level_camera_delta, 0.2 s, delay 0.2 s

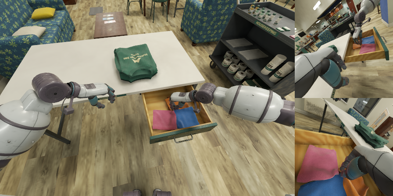R 184 687 404, -2 100 1, -83 -2 55, 0, tips 21 50 154, 31 68 156, 6 63 154. L -214 516 331, 7 100 6, -74 9 -66, 30, tips 21 -33 153, 30 -83 154, 5 -84 154. Base. Head 0 55. Camera 1424, 0 82 57, 100 0 0

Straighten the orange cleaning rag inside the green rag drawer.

R501502502500500500500t502521493i499484494m500495497 L500500500500500500501t500500500i500500500m500500500 B500500500 E500499
